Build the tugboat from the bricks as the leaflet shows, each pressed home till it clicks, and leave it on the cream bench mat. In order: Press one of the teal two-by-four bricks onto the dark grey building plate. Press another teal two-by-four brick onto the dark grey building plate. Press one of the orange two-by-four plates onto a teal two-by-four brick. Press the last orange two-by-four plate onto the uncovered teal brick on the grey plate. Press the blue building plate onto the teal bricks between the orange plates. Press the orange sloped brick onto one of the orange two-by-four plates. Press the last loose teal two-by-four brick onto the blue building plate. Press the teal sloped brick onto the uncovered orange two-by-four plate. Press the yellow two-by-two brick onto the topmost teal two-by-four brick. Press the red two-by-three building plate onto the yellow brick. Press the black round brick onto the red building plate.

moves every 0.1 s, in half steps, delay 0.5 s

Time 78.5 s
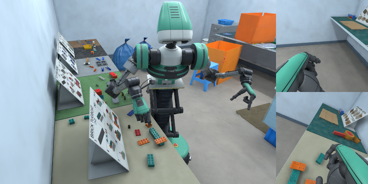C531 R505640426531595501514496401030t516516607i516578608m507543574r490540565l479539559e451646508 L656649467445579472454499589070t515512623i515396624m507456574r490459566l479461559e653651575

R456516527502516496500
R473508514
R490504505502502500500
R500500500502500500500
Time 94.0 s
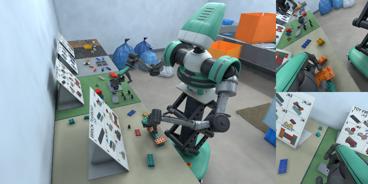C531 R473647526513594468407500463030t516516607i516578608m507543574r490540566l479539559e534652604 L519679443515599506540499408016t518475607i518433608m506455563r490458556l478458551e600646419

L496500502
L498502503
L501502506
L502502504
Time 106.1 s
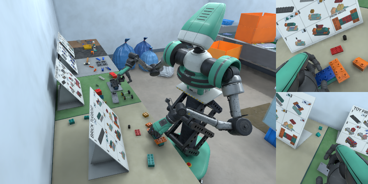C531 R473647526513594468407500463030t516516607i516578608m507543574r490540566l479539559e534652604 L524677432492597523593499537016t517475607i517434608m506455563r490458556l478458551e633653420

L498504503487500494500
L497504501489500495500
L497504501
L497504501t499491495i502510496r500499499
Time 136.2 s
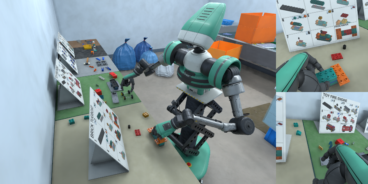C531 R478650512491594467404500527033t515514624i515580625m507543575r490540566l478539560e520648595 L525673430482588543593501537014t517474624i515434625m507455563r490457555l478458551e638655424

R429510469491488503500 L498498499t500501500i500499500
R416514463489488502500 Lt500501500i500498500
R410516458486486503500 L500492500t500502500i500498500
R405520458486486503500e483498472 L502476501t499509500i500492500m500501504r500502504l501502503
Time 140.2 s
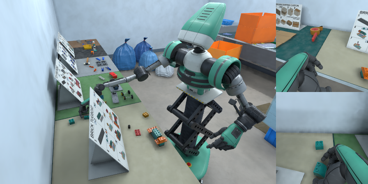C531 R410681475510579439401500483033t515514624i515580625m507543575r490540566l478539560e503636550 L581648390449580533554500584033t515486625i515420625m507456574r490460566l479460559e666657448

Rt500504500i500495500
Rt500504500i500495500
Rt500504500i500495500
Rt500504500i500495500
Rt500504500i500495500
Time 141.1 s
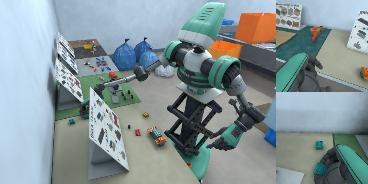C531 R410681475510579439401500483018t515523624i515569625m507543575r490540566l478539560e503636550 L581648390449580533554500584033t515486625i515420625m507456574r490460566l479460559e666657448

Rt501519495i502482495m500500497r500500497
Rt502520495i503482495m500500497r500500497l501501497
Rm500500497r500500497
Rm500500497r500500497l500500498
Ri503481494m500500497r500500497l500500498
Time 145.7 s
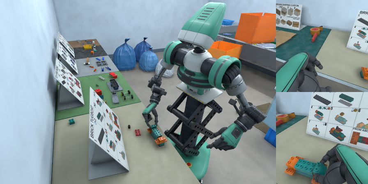C531 R520670441526578444410500457015t516526624i515566625m507545562r490543556l478542551e531664560 L581648390449580533554500584033t515486625i515420625m507456574r490460566l479460559e666656448

R501500498
R503500495502500501500
R504502493
R502504497
R501506498
hold
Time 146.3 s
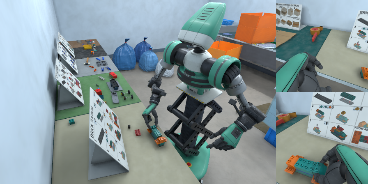C531 R520671441527578443410500457015t516526624i515566625m507545562r490543556l478542551e531664561 L581648390449580533554500584033t515486625i515420625m507456574r490460566l479460559e666656448

R498504499t501532487
R497504498500500500500
R497508498
R501512498
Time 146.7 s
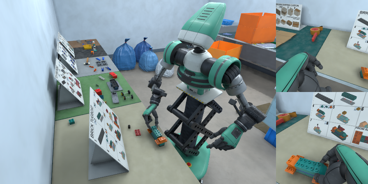C531 R520671440527578443410499457015t516526624i515566625m507545562r490543556l478542551e531665560 L581648390449580533554500584033t515486625i515420625m507456574r490460566l479460559e666656448

R503516499
R500518500
R500520500
R500524500
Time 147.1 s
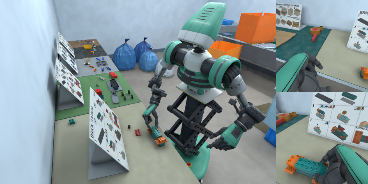C531 R520672440527578443410499457015t516526624i515565625m507545562r490543556l478542551e531665560 L581648390449580533554500584033t515486625i515420625m507456574r490460566l479460559e666656448

R501528498
R501532498t501532488
R499502497500500500500
R499500497503500499500
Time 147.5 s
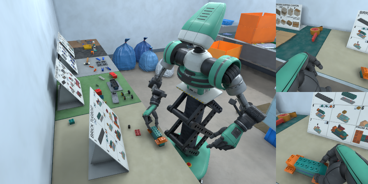C531 R520672440527578443410499457015t517526624i515565625m507545562r490543556l478542551e532665560 L581648390449580533554500584033t515486625i515420625m507456574r490460566l479460559e666656448

hold
hold
hold
hold
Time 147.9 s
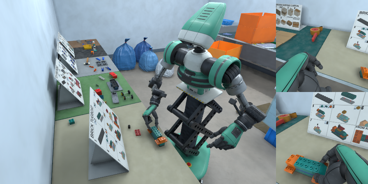C531 R520673441527577442410498456014t518526624i516566625m507545562r490543556l478542551e532665561 L582648390449580532554500584033t515486625i515420625m507456574r490460566l479460559e666656448

R501504498t502527491i504474490
Rt501511498i502490498
Rt500499500i501500500
R500504500503500499500t500499500i500501500
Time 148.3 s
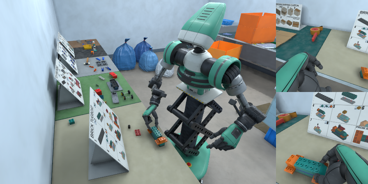C531 R520672440527578443410499457015t516526624i515566625m507545562r490543556l478542551e532665560 L581648390449580533554500584033t515486625i515420625m507456574r490460566l479460559e666656448

R501502498t500499500i500502500
R501498498t500499500i500503500
R501478498500500500500t500496499i500506500m500500501r500500501l500500501
R501458503t499491500i500512500m500499505r500498504l500498504
R495446521500498500500t499491500i500511500m500498507r500499503l500499503
R491452545500496500500i500507500m499498507r500498506l501498505
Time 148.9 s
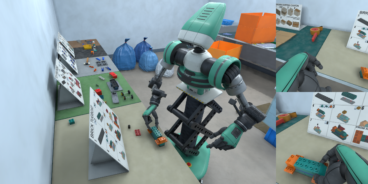C531 R520672440527578443410499457018t517523624i515567625m507545562r490543556l478542551e532665560 L581648390449580533554500584033t515486625i515420625m507456574r490460566l479460559e666656448

R487474573500494500500t500498500i500502500m499500506r500500504l500500503
R481498596501490498500m500500505r500500504l500500503e485484601
R479512606503490499500r500500502l500500502e488472622
R479514609503490499500r500500502e493462628
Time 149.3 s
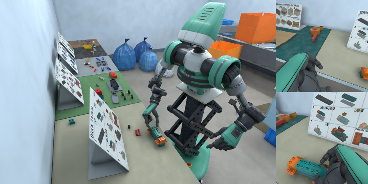C531 R520667441527578443410499457028t516517624i515576625m507545566r490542558l478541553e531664559 L581648390449580533554500584033t515486625i515420625m507456574r490460566l479460559e666656448

R482512606500490500500l501500501e498452624
R482512599500490500500r500499501l501500501e500442618
R485514584501492498500r500499501
R487516566501492498500l500499501
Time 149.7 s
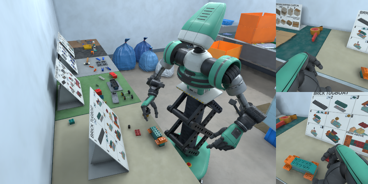C531 R517663457529578445412499452033t516513624i515580625m506543573r490541563l478540557e528661577 L581648390449580533554500584033t515486625i515420625m507456574r490460566l479460559e666656448

R491522545
R494524527502498501500
R497518512
hold
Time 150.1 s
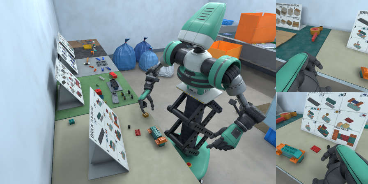C531 R513666478532579448415499447033t516514624i515580625m507543574r490541565l479540559e528650601 L581648390449580533554500584033t515486625i515420625m507456574r490460566l479460559e666657448

hold
hold
R497512491498496499500
R492524483
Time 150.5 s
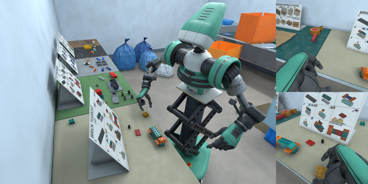C531 R512671486534579449417500444033t516514624i515580625m507543574r490540566l478539559e529644609 L581648390449580533554500584033t515486625i515420625m507456574r490460566l479460559e666657448

R492532483498496499500
R496532488
R498530496500498500500
R500522500
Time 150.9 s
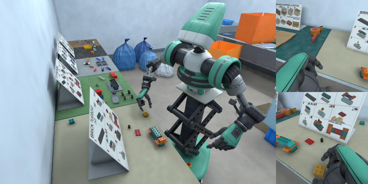C531 R512672486535579449418500443033t516514624i515580625m507543574r490540566l478539559e529644608 L581648390449580533554500584033t515486625i515420625m507456574r490460566l479460559e666657448

R500512500
R500504500
hold
hold
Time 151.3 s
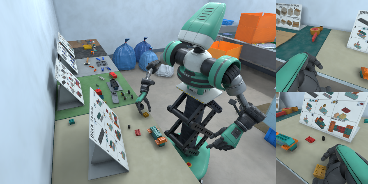C531 R511678483536579450419500442033t516514624i515580625m507543574r490540566l478539559e530647606 L581648390449580533554500584033t515486625i515420625m507456574r490460566l479460559e666657448

Rt500505500i500495500
hold
Ri500495500
Rt500504500i500495500
Rt499504500i500495500
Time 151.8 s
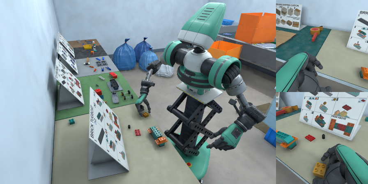C531 R511680483536579450419500441033t516514624i515580625m507543574r490540566l478539559e530647606 L581648390449580533554500584033t515486625i515420625m507456574r490460566l479460559e666657448

Ri500495500
Rt500504500i500495500
Rt500504500i500495500
Rt500504500i500495500
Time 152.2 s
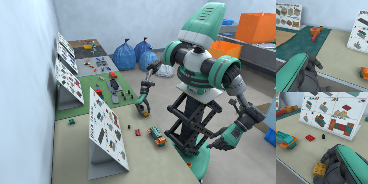C531 R511680483536579450419500441025t516519624i515574625m507543574r490540566l478539559e530647606 L581648390449580533554500584033t515486625i515420625m507456574r490460566l479460559e666657448

Rt499500500i500499500
Rt501507499i501492498m500500499r500500499l501500499
Rt501514497i502486496m500500497r500500497l501500497
Rt502519495i503482494
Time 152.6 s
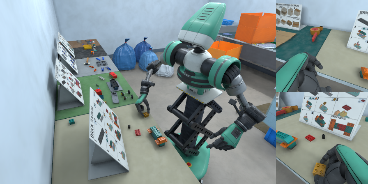C531 R511680483536579450419500441017t515523624i515568626m507543574r490540566l478539559e530647606 L581648390449580533554500584033t515486625i515420625m507456574r490460566l479460559e666657448

Rm500500497r500500497l501500497
Rt502519495i502481494m500500497r500500497l501500498
Rm500500497l500500498
Ri502482494m500500497r500500497l500500498
hold
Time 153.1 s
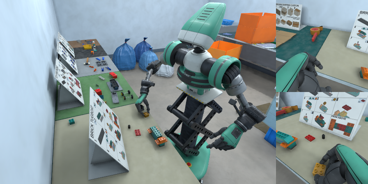C531 R511680483536579450419500441015t515525624i516566625m507543572r490540563l479539557e530647606 L581648390449580533554500584033t515486625i515420625m507456574r490460566l479460559e666657448

Rm500500497r500501497l500501498
R500488500t503527491i504474490m500500497
R500466500t503532488i505470487m500500497
R502446489500502500500i505469487m500501498r499501499l500501499
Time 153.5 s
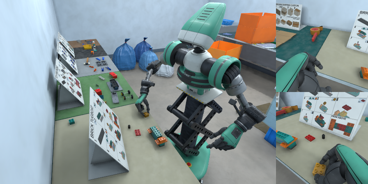C531 R511680483536579450419500441015t515525624i515566625m507543569r490540561l479539555e530647606 L581648390449580533554500584033t515486625i515420625m507456574r490460566l479460559e666657448

R506436473
R512444446500506500500m500501499r500501499l500501499
R520458420500510500500
R524470400500512500500
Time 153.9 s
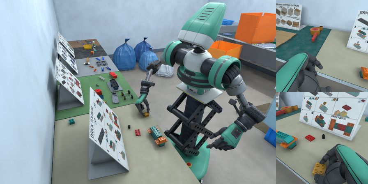C531 R511678483536579450419500442014t515525624i516566625m507544565r490541558l479540552e529647606 L581648390449580533554500584033t515486625i515420625m507456574r490460566l479460559e666657448

R526474394500512500500r500501499
R524476396500514500500e498532374
R525476401500514500500
R522480411499512502500
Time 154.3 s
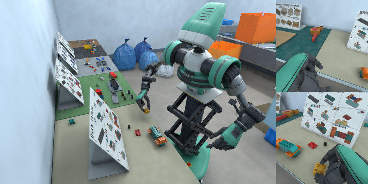C531 R512667476535579449417500444014t515526624i515566625m507545563r490542557l478541551e527654593 L581648390449580533554500584033t515486625i515420625m507456574r490460566l479460559e666657448

R521486422499510502500
R515498442
R510510463500504500500
R503516481500504500500
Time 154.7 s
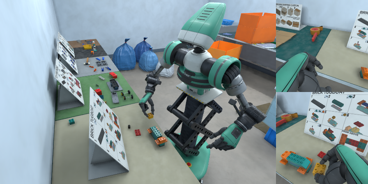C531 R517661454530578446412501452014t515526624i515566625m507545563r490542556l478541551e526661567 L581648390449580533554500584033t515486625i515420625m507456574r490460566l479460559e666656448

hold
R500502500
hold
hold
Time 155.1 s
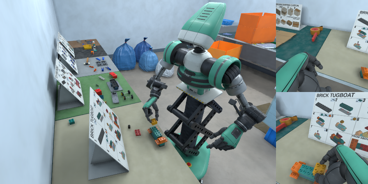C531 R521660440527579444410500457014t515526624i515566625m507545563r490542556l478541551e529662554 L581648389449580533554500584033t515486625i515420625m507456574r490460566l479460559e666656448

R507504486e497496491
R516508472e488490482
R518510466499498502500e481486478
R515508471e489490481
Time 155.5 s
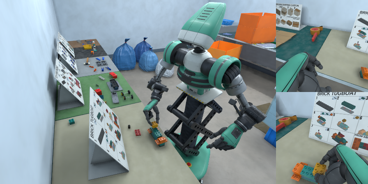C531 R521661438526578444409500458014t515526624i515566625m507545563r490542556l478541551e529663553 L581648390449580533554500584033t515486625i515420625m507456574r490460566l479460559e666656448

R512508479e500496486
R508508488
R505508496
hold
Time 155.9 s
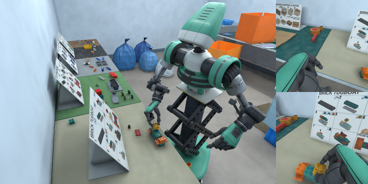C531 R524663434526578444409500458014t515526624i515566625m507545563r490542556l478541551e527661550 L581648390449580533554500584033t515486625i515420625m507456574r490460566l479460559e666656448

R500500500
hold
hold
hold
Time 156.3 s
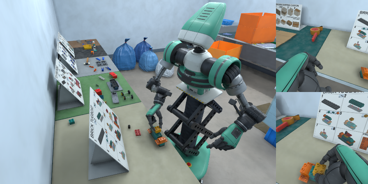C531 R525664430526578443409499458014t515526624i515566625m507545563r490542556l478541551e528661548 L581648390449580533554500584033t515486625i515420625m507456574r490460566l479460559e666656448

R500500500503502499500
R499502497
R498504496
R498506499t502531488i506468486r499501500l500501500
R500504500
R503502499
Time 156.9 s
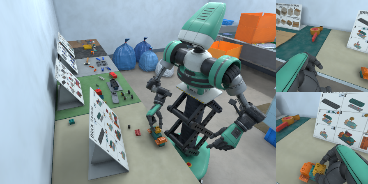C531 R525665430526579444409500458014t515526624i515566625m507545563r490542556l478541551e528661548 L581648390449580533554500584033t515486625i515420625m507456574r490460566l479460559e666656448

R503500499
R503500502
R502500504
hold
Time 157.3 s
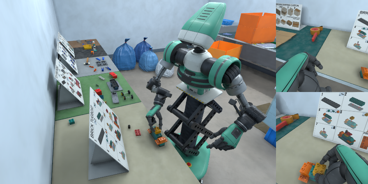C531 R525665430526579444409500458014t515526624i515566625m507545563r490543556l478542551e528661547 L581648390449580533554500584033t515486625i515420625m507456574r490460566l479460559e666656448

R496500502
R494500498
R495500497
R499502497
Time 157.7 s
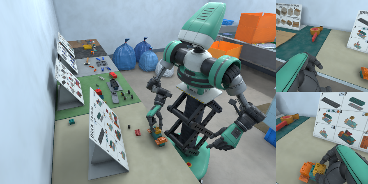C531 R525665430525579444409500459014t515526624i515566625m507545563r489543556l478542551e528661547 L581648390449580533554500584033t515486625i515420625m507456574r490460566l479460559e666656448

R503508499
R503512499
R502516501
R500518500
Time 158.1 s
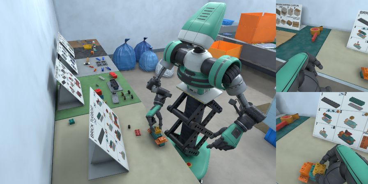C531 R525665430526579444409500458014t515526624i515566625m507545563r489543556l478542551e528661547 L581648390449580533554500584033t515486625i515420625m507456574r490460566l479460559e666656448

R500522500
R500522500
R500526500
R501528498
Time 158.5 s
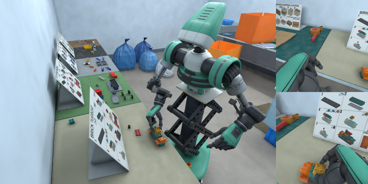C531 R525666430525579444409500458014t515526624i515566625m507545563r489543556l478542551e528661548 L582648390449580533554500584033t515486625i515420625m507456574r490460566l479460559e666656448

hold
hold
R499512497
R499500497
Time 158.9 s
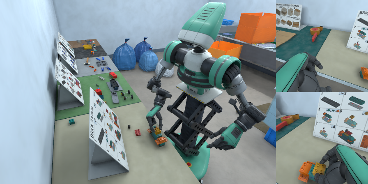C531 R525667430525578443409499458014t516526624i516566625m507545563r489543556l478542551e529661548 L582648390449580532554500584033t515486625i515420625m507456574r490460566l479460559e666656448

R499498497
R501500498t503531489
hold
hold
hold
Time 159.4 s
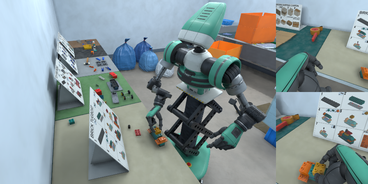C531 R525667430526578443409499458014t516526624i516565625m507545563r489543556l478542551e529661548 L582648390449580533554500584033t515486625i515420625m507456574r490460566l479460559e666656448

Rt503525492i504476491
R500504500t501509498i501492498
R500502500t500499500i500501500
Rt500499500
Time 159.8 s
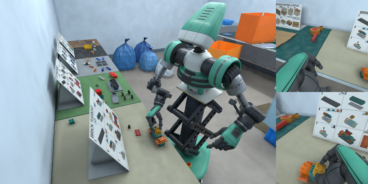C531 R525666430526579444409500458015t515525624i516566625m507545563r489543556l478542551e529661548 L581648390449580533554500584033t515486625i515420625m507456574r490460566l479460559e666656448

R501500498t500498500i500501500
R501496498t500498500i500502500
R500482500t500495500i500505500m500500502r500499501l500499501
R500468500t500491500i500511500m500499506r500500503l500500503e488492489
R500462500r500499504l500499504e486490488
R498464499m499500506l501498506
R498478499m499500506r501497504l501497504
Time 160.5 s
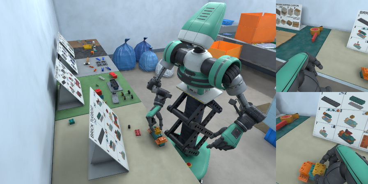C531 R525667430526579444409500459019t515523624i515568625m507545563r489543556l478542551e529661547 L581648390449580533554500584033t515486625i515420625m507456574r490460566l479460559e666656448

Rr500498504l501500502
Rr500499505l501500502
Rr500500502
Rr500500501
